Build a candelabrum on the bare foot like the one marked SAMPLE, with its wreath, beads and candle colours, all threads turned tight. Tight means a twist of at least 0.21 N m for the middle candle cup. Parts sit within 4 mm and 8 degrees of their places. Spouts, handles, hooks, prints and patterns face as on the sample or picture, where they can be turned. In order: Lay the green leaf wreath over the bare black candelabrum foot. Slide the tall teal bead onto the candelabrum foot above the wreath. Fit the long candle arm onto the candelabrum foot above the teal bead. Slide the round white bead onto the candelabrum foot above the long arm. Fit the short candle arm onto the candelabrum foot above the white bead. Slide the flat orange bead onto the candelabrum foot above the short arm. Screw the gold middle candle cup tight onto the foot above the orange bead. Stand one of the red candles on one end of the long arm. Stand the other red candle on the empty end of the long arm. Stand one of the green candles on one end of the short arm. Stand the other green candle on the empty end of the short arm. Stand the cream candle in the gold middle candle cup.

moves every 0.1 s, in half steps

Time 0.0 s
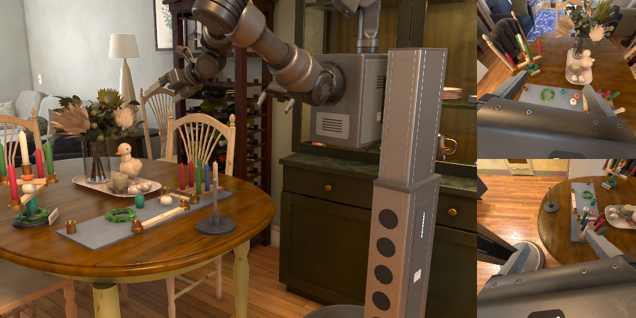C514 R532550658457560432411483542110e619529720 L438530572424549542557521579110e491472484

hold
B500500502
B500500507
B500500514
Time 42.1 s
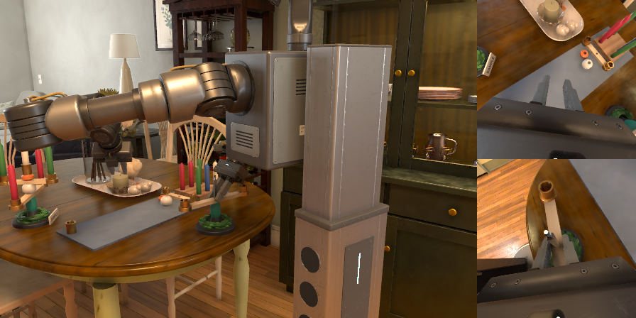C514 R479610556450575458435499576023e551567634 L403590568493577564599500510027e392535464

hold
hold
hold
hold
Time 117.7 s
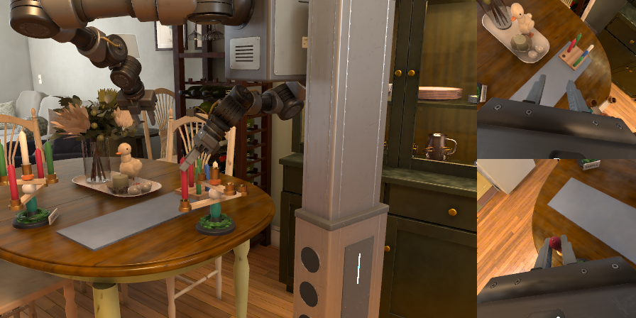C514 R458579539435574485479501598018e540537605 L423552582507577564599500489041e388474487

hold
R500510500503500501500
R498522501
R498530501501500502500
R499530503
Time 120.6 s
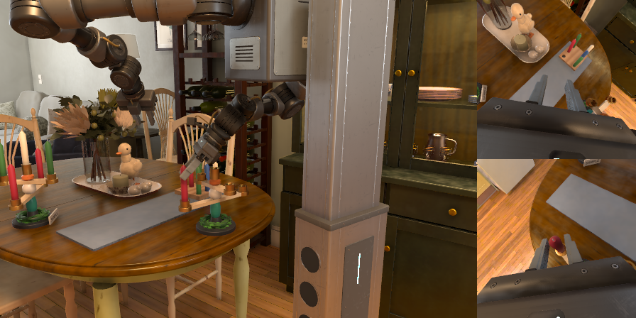C514 R458585539434574486479500598030e541537606 L424552582507577564599500489035e388475487

R544480515 L517522536500496500500
R568470535500504500500 L525536561500492500500
R580466558500510500500 L531546581501490502500
R576472584499516498500 L534552591503488501500
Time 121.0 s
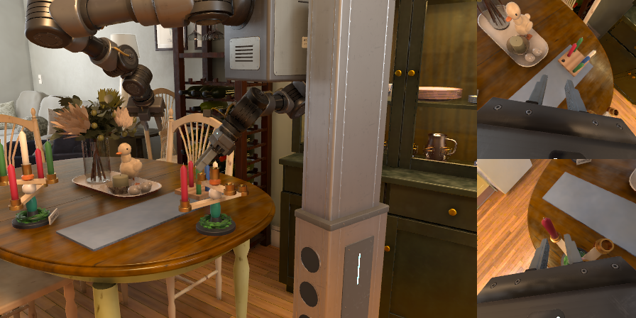C514 R471579546434574488483500598030e549537613 L428560594504576564600500494035e390479500

R564482604501522497500 L535554592503486501500
R556490615501524497500 L535554592502486499500e539542608
R553494619501526497500 L534554591502486499500
R554496621499526498500 L535554592503486501500
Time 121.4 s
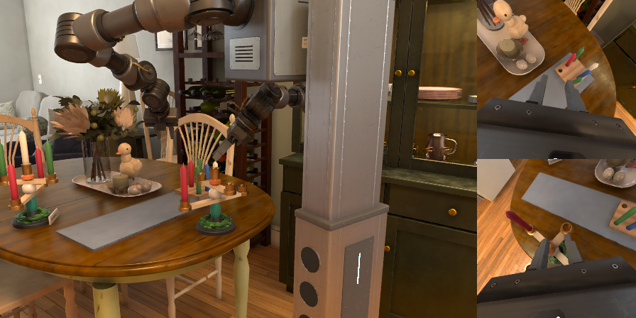C514 R482577568434575499498500600030e564535625 L435570612498576565600499503035e397488521

R555500618499524498500 L537556591501486502500
R554506616500524500500 L537554591501488502500
R553512614502524499500 L537554591501488502500
R551530611501524497500 L537554591503486501500
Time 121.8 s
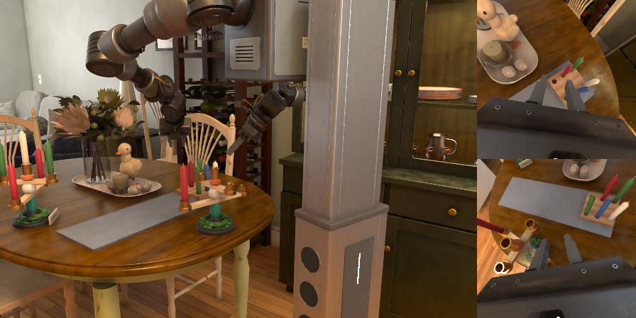C514 R492579590435576509514500599030e584530633 L442581630492575565599500512035e409498538

R548544606499524498500 L536554590502486499500
R545564598499522498500 L532554587502488499500
R543576590500520500500 L530552584503488501500
R539584583502518499500 L524546564503490501500
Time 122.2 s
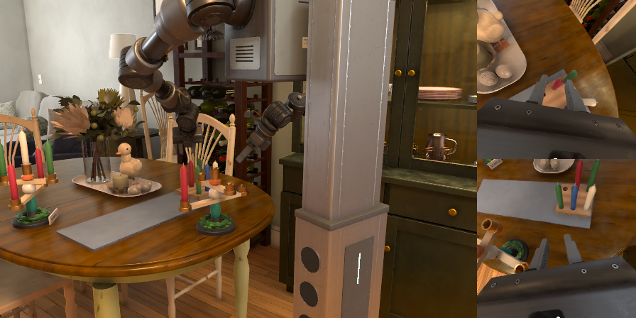C514 R501592609438577518528501596030e600529633 L448591647487574565598500520035e426507551

R537584575502516499500 L514538540
R529570559502512499500 L505526518
R520552543500510500500 L500516504
R509526522
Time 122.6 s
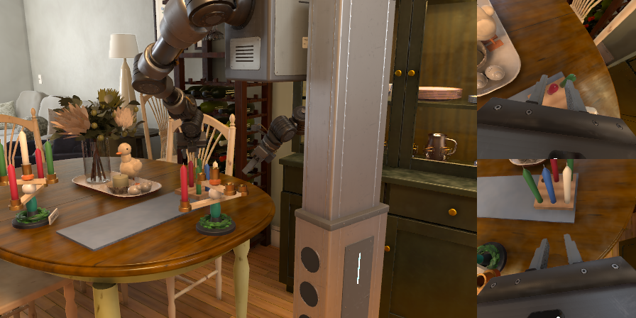C514 R506604620440577523536500593030e607531631 L450596650486574566598500521035e435511555

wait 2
R500500500
hold
L498510501
L500524500
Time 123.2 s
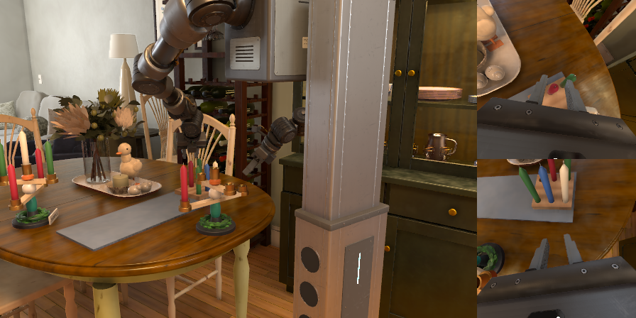C514 R506605621440577523536500593030e607531630 L450597651486574566598500521035e435512555

L502540499498500501500
L502548499
L502550499
L502542499
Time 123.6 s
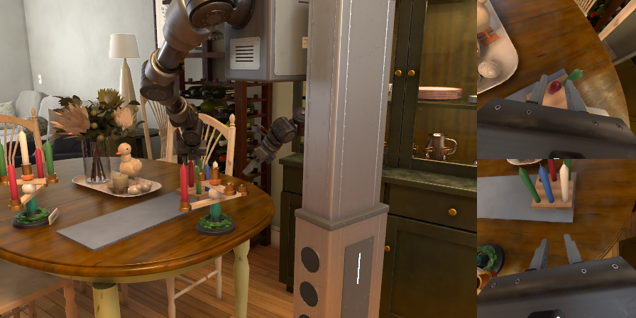C514 R506605621440577523536500593030e607531630 L450605651486575565598500521035e441517556

L499528498
hold
L499504498
L500500500
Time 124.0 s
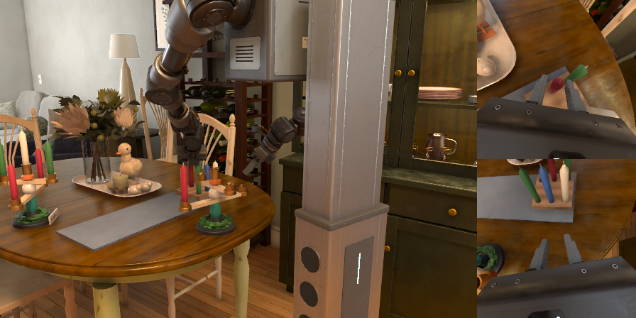C514 R506605621440577523536500593030e607531630 L450609650486575565598500521035e444519556

hold
L500498500500500500473
hold
hold
hold
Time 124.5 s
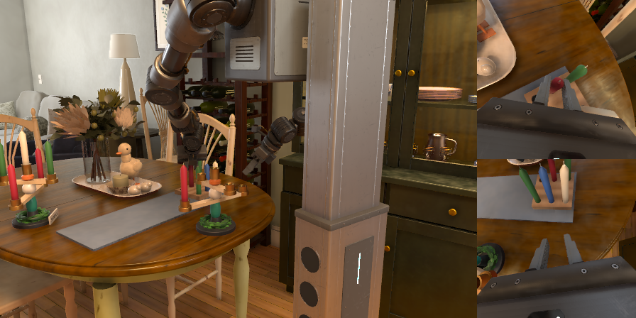C514 R506605621440577523536500593030e607531630 L450609650486575565598500521019e444519556

hold
hold
L500496500
L500476500
L500450500
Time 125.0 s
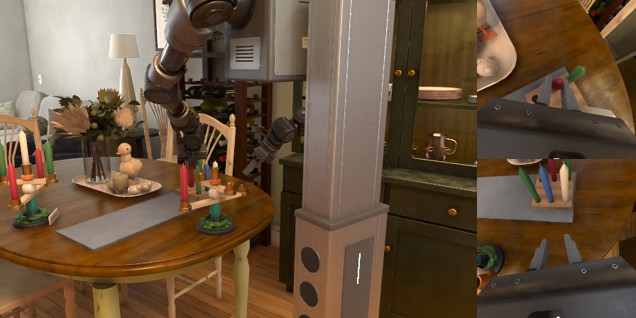C514 R506605621440577523536500593030e607531630 L450606650485574565598500521018e443518556

L503420494500502500500
L513402482500504500500
L528398463500508500500e425436483
L539402446500510500500e430440478
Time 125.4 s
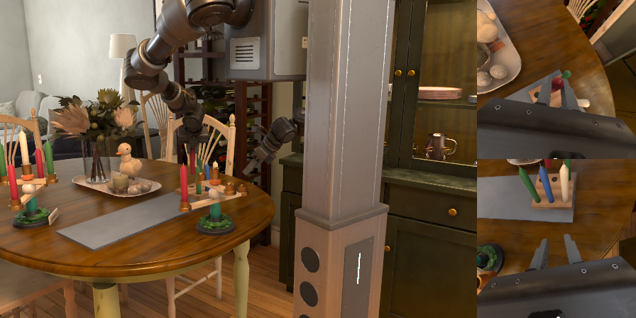C514 R506605621440577523536500593030e607531630 L453588646487574566598501518018e430508554

L547408435499514498500e437446474
L553414429499516498500e445454472
L557424423500516500500e456462476
L562436416500518500500
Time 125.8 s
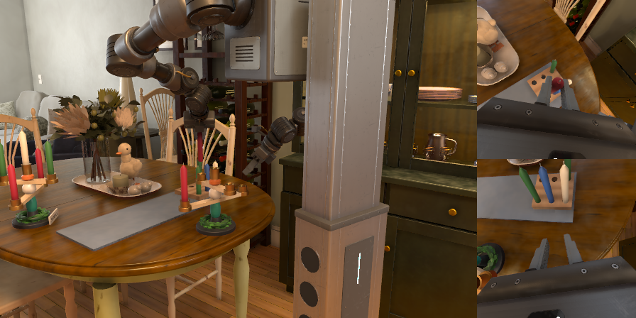C514 R506605620440577523536500593030e607531630 L463572632494574567600500509018e419499549

L566452411500518500500
L571466407499520498500
L573482403499520498500
L574494400500522500500
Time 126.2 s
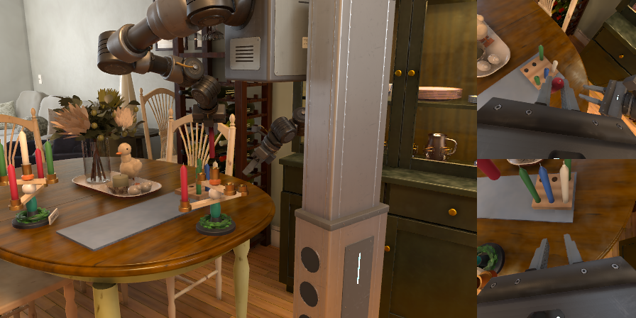C514 R506605621440577523536500593030e607531630 L477566614503574567600500496018e414497545

L576506399500522500500
L576514399498522501500e506532490
L572522401499520498500e506540481
L573528403499520498500e507560467
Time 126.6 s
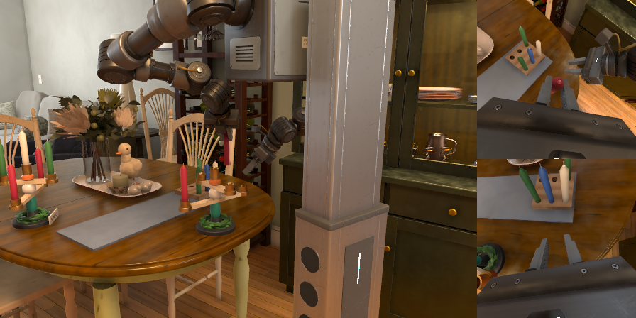C514 R506605621440577523536500593030e607531630 L491569594513574566598500482018e415503542

L569536407500520500500e506588438
L564536415500518500500e509610409
L548536432500514500500e511612395
L532532454502510499500e516594401
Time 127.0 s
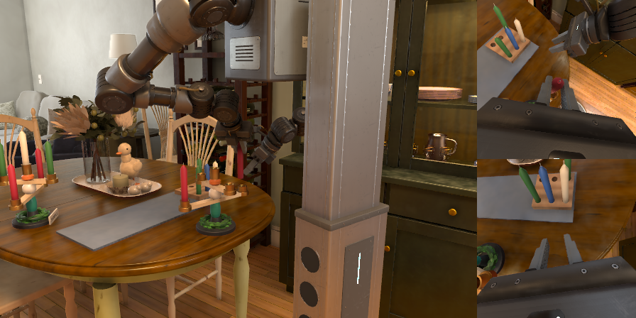C514 R506605620440577523536500593030e607531630 L502576579520575564596500471018e416521528

L516524478e513560434
L506516495e508530464
Le504512487
hold
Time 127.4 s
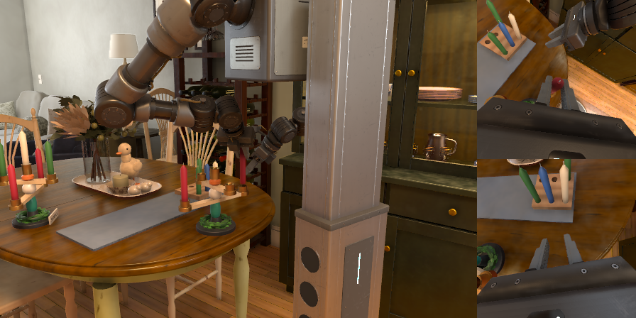C514 R506605621440577523536500593030e607531630 L503579577521574564595500470018e418529519

hold
hold
L499510498498500501500
L499520498
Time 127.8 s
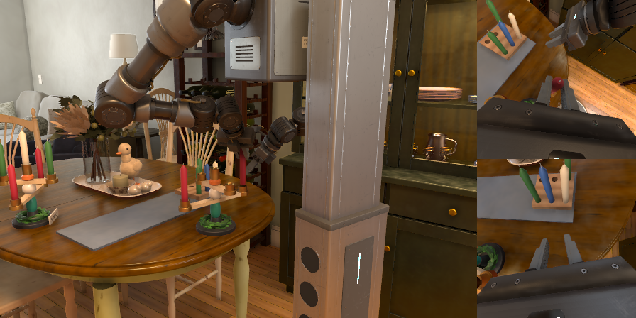C514 R506605620440577523536500593030e607531630 L503580577520574564595500470018e418530519

L500528500
L500530500
L499532498
L499536498
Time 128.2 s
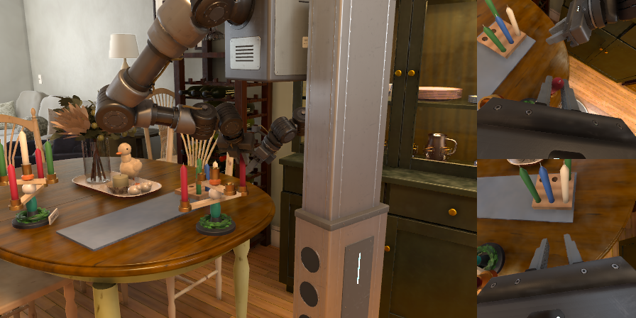C514 R506604620440577523536500593030e607531630 L503585577521574564595500470018e420532516

L500530500498500501500
hold
L499510498
L499500498
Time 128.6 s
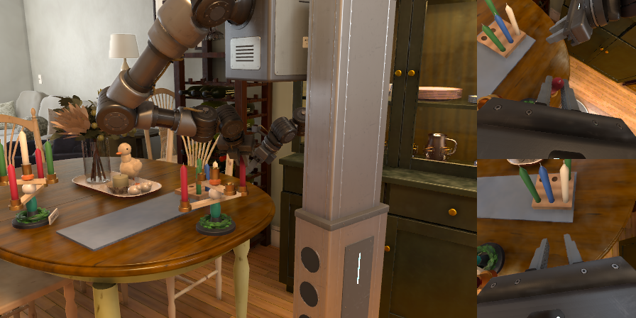C514 R507605620440577523536500593030e607531630 L503585577520574564595500470018e420533515

hold
L499500498
hold
hold
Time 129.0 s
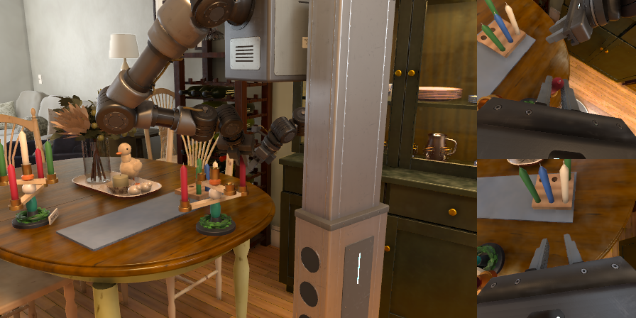C514 R506605621440577523536500593030e607531630 L503585577520574564595500469018e420533516

R500500500500500500505 L499500498498500501512
hold
hold
hold
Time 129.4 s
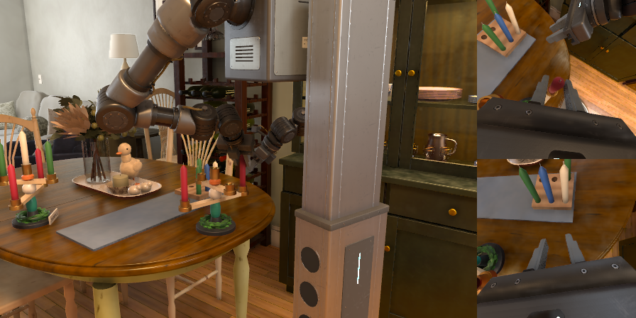C514 R506605621440577523536500593035e607531630 L503585577520575563595500470030e420532516

R491498500500502500500 L499492489
R474494502500504500500 L492482472
R448488505500508500500 L485470445
R424482506502512499500 L473458419
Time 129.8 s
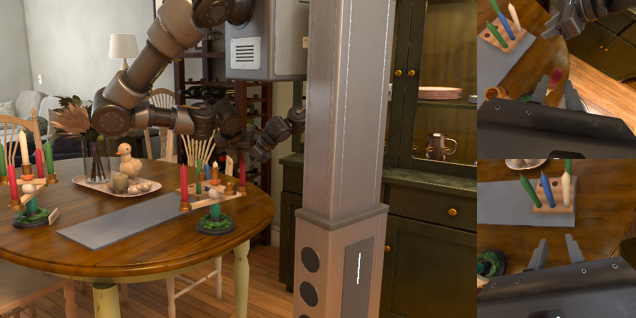C514 R500603621441577525540501592035e603532630 L501581571520575563595500469030e419533511

R405476509501516497500 L461464401502498499500
R396472509499518498500 L447484390500496500500
R398474508499520498500 L436508391501494502500e515498291
R397476511500520500500 L434524395501494502500e491458327
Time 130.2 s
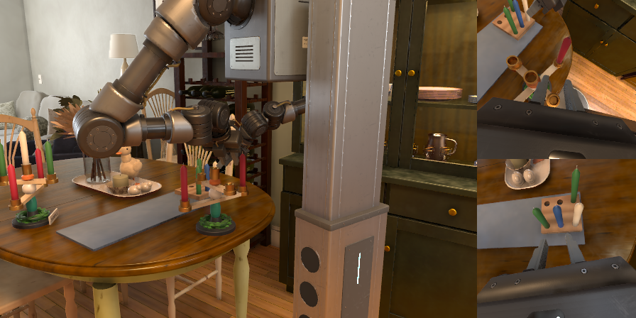C514 R481598623445577532550500586035e585536628 L492579550519575563596499472030e422540475

R398476513500518500500 L435534397499494503500
R400476512499518498500 L436534398498494501500
R414482509499516498500 L436534398498494501500
R436496507500512500500 L437534397499494498500
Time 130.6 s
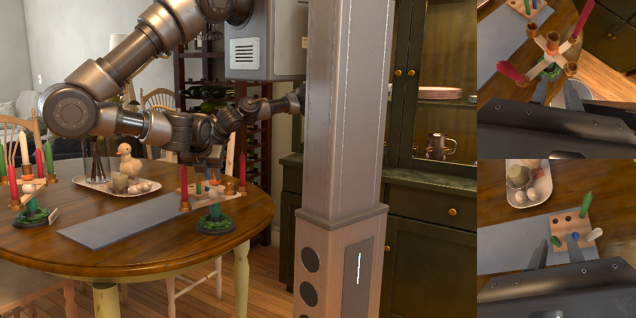C514 R462595625450578538560500580035e565537622 L479585530516576563597500475030e416525451

R464506505 L446530409
R486510503 L458524427498496501500
R497508504 L474516455
L489508479
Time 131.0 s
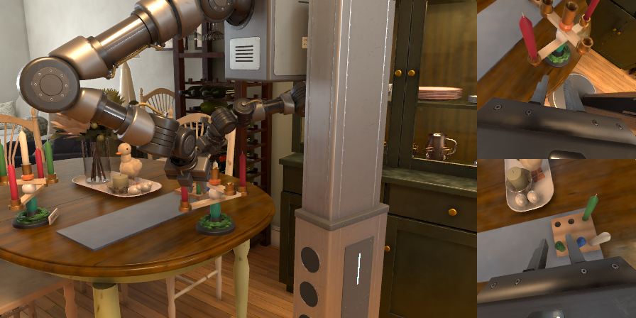C514 R459597626450578539561500579035e560537621 L471590518515576563597500477030e412513441

R500500500500500500500
L500500500
hold
R500502500
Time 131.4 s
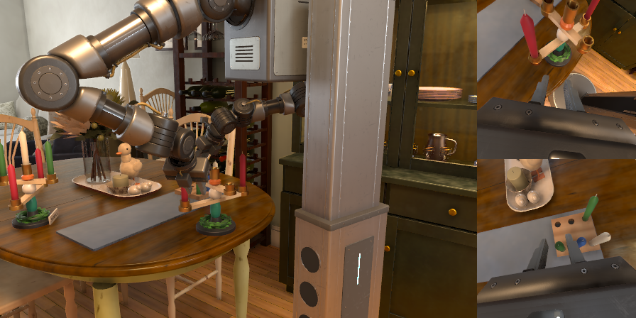C514 R459596626450578539561500579035e560537621 L471590517515576563597500477030e412512441

R500514500
R502530499
R502544499 L500500500
R501550502
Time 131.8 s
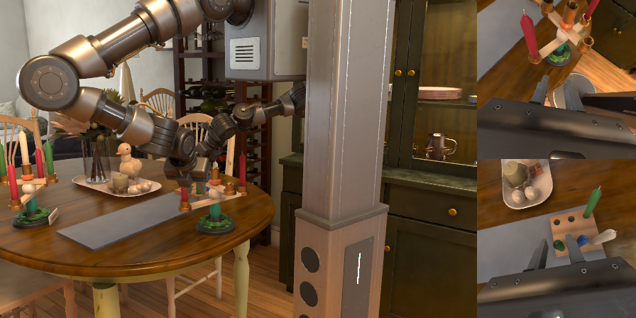C514 R459603626450578538561500579035e559537620 L471590517515576563597500477030e412512441

R500548500
R500538500
R502522499500502500500
hold
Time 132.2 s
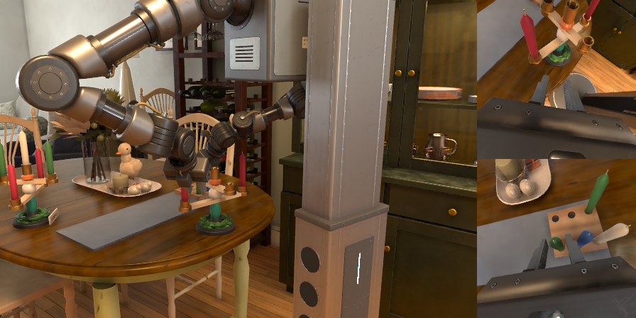C514 R459609626450578539562500579035e557538618 L471590517515576563597500477030e412512441

hold
hold
R500500500500500500474
hold
hold
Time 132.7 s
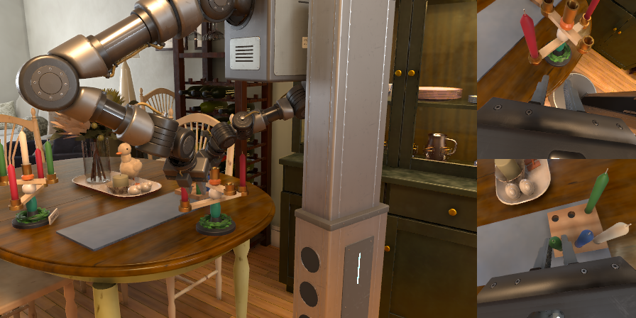C514 R459609626451578539562500579019e557538618 L471590517515576563597500477030e412512441

hold
R500496500
R500476500
R502452499500498500500
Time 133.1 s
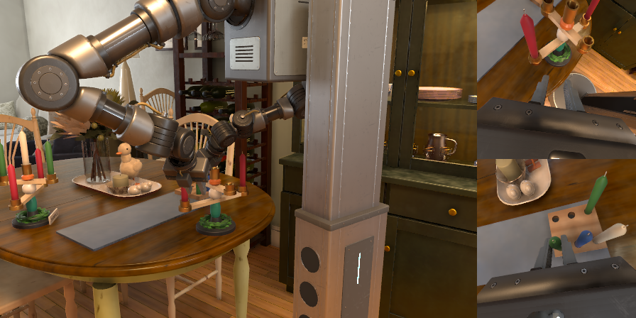C514 R459606626451578539562500579018e558538618 L471590517515576563597500477030e412512441

R511424490500494500500
R525410474500488500500
R546418449500478500500
R566440427500468500500e572514512
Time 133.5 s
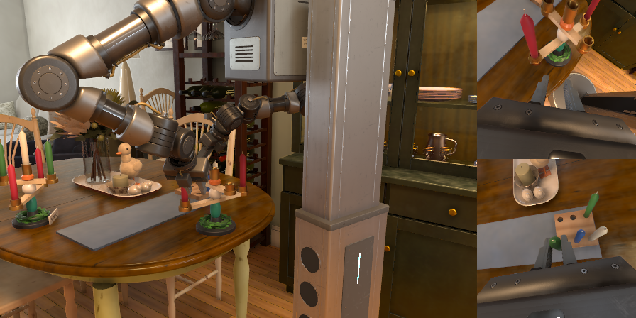C514 R465591619447578534553500585018e565537623 L471590517515576563597500477030e412512441

R575456411499462498500e575516506
R575462402499460498500e566514501
R565462396500458500500e549510499
R561466392500458500500e534510496
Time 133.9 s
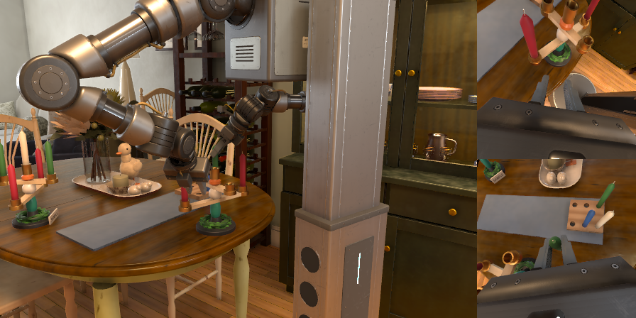C514 R478583601440577519529499596018e577539624 L471590517515576563597500477030e412512441

R553464386499458498500
R550462384499458498500
R541464379497458499500
R537464377497456499500
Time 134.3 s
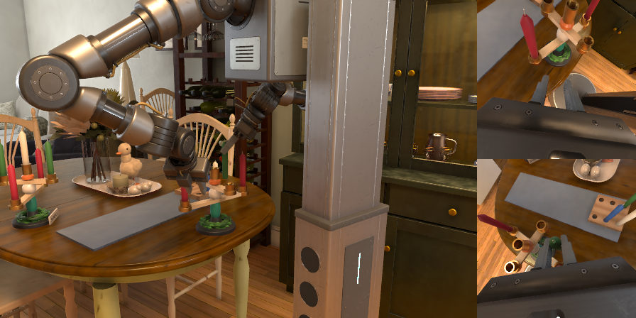C514 R487576578437577502502500600018e577541622 L471590517515576563597500477030e412512441

R527464375499456498500e407468508
R521464376499458498500e371436520
R515466377499460498500e345408518
R510470382501462497500e336402507
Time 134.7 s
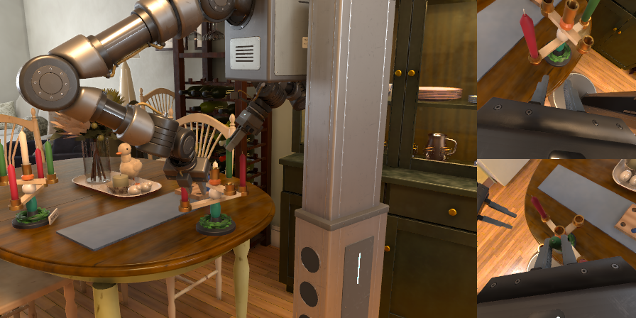C514 R491568555438577485475500597018e556531625 L471590517515577563597500477030e412512441

R508482403501468497500e376422488
R508496428501476497500e431464480
R506506461e480502488
R505508484e504516495
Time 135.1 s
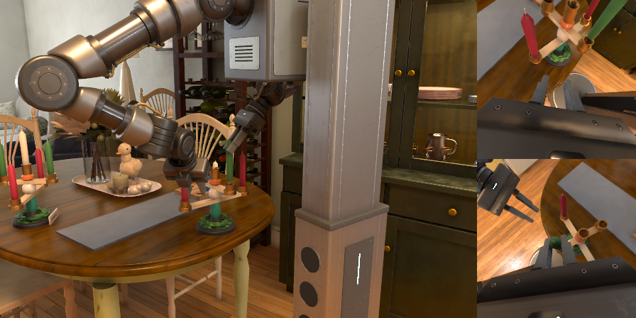C514 R492567543442578477462500593018e539522622 L471590517515576563597500477030e412512441

R502506499e510514502
Re505506502
hold
hold
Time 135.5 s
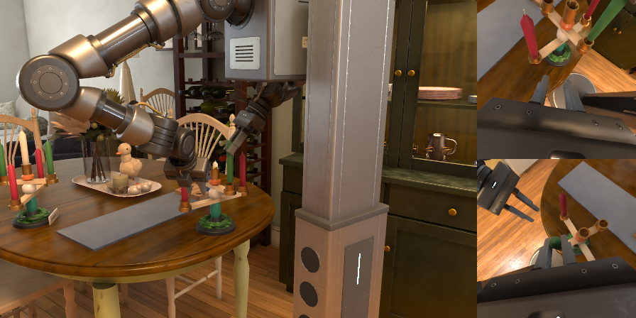C514 R492568543442578477463500593018e540523622 L471590517515577563597500477030e412512441

hold
R501510497498500501500
R499522498
R500530500
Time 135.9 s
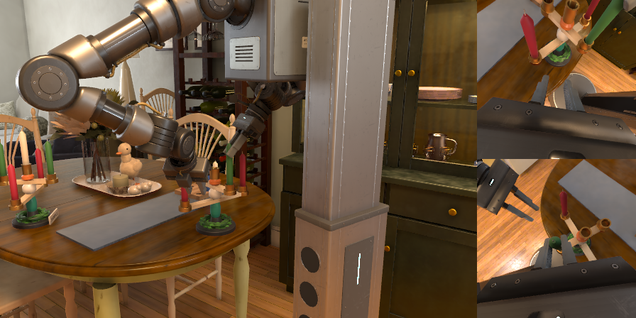C514 R491571542442578476463500593018e545527621 L471590517515576563597500477030e412512441

R501530502
R502534499
R501536497
R499528498
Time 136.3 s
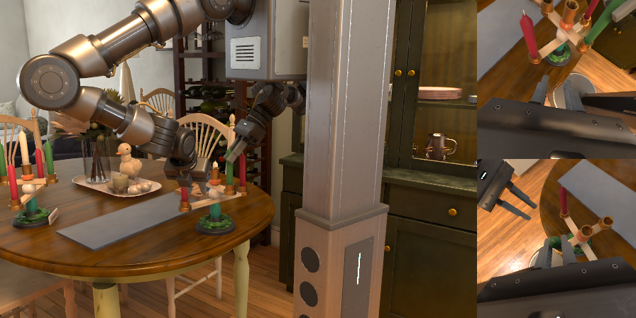C514 R491574542440577476463500593018e555535620 L471590517515577563597500477030e412512441

R500522500
R500514500
R500504500
hold
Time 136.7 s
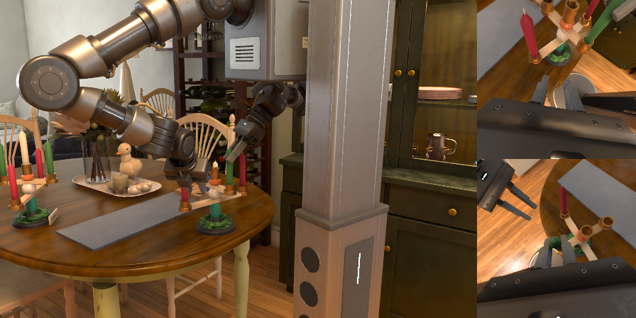C514 R491574543441577476463500593018e556536620 L471590517515576563597500477030e412512441

R502502499
hold
hold
hold
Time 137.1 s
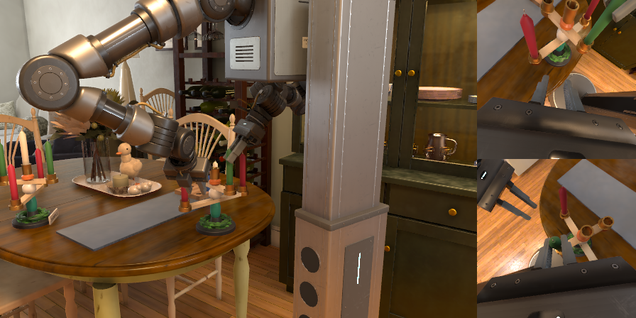C514 R491574542441577476463500593018e555535620 L471590517515577563597500477030e412512441

R502502499499498498517
hold
hold
hold
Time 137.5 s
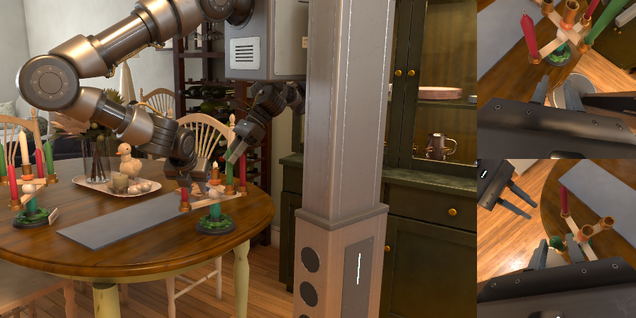C514 R491574542441577476462500592035e555535620 L471590517515577563597500477030e412512441

R510496506
R527486513
R541478535500504500500
R545476564500508500500
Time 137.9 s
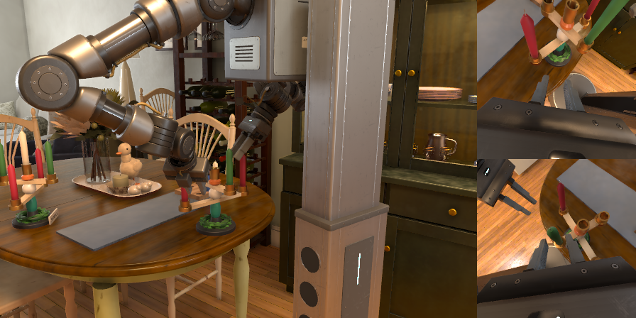C514 R497572546441577476463500593035e556532623 L471590517515576563597500477030e412512441

R523488592500512500500
R489504609501516502500
R463520614501520502500
R453526617501522502500
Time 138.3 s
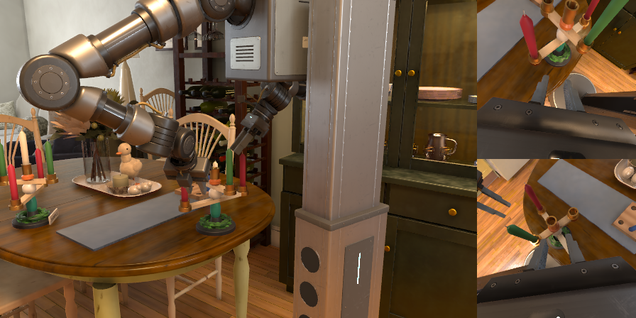C514 R495573567438577483474500597035e572530632 L471590517515577563597500477030e412512441

R448526617499522503500
R448526617499522503500
R450526616501520502500
R452526615501520502500
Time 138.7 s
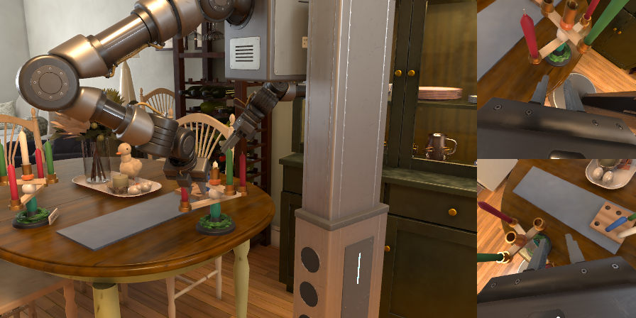C514 R485578590436577492487500599035e581529634 L471590517515576563597500477030e412512441

R450524616501522502500
R452526615501522502500
R450526616501522502500
R452526615501520502500
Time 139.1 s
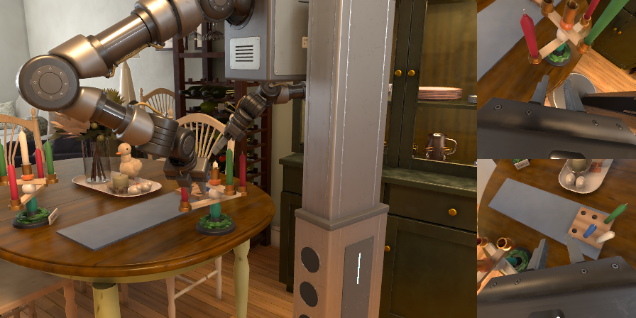C514 R476583612435576501502500600035e581527635 L471590517515576563597500477030e412512441

R450524616499520503500
R452526615499522503500
R452526615501522502500
R451524614501522502500
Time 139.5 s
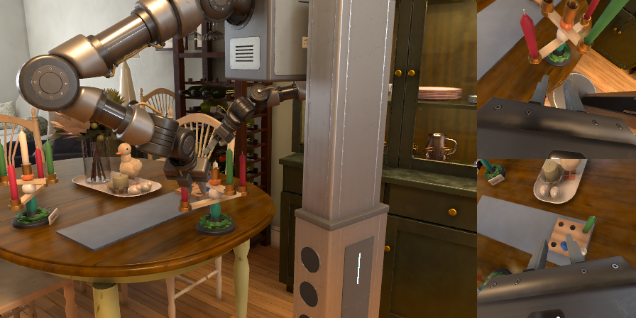C514 R466588635435575510515500599035e576526636 L471590517515577563597500477030e412512441

R453524613501520502500
R453526613501520502500
R459526598501518502500
R468528573501516502500
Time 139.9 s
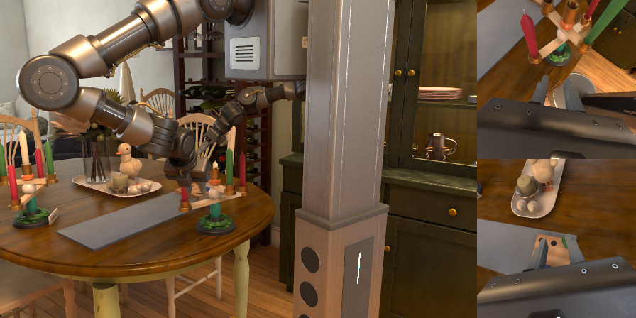C514 R458593655436575518528501596035e564524634 L471590517515577563597500477030e412512441

R482524543
R491518518
R497510504
hold
